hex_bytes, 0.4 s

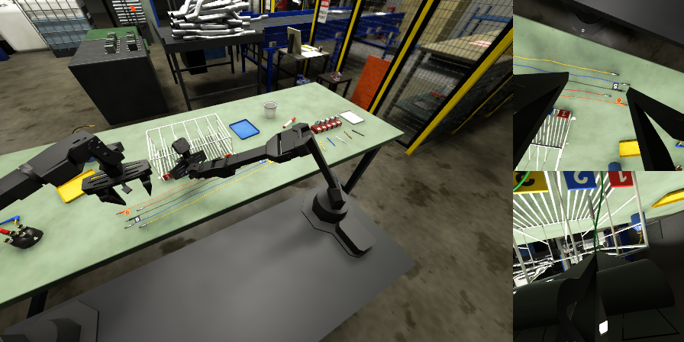R -329 524 524, -74 32 59, -63 0 -78, 0. L -361 446 291, -1 100 -2, -87 -2 -49, 66. Camera 654, 0 75 66, 100 0 0

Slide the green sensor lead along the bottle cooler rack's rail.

A3084C90F7E88317B8FFF800800800800800800000
